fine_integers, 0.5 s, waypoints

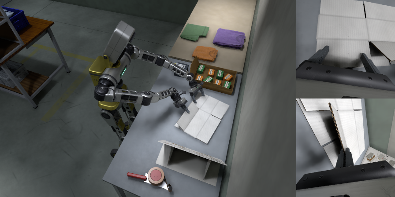R 589 56 58, 73 -27 -63, 60 -20 77, 3. L 657 248 25, 54 -34 -77, -50 -87 3, 100. Base. Camera 646 -933 1411, -23 59 -77, 95 32 -4
58859,5628,5754,19006,13545,6218,290,65707,24765,2536,26896,-6974,9577,10002,0,0,0

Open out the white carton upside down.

58916,5664,5656,19150,13553,6138,5497,65223,24817,1566,27009,-7222,9245,10000,6,-1,-3
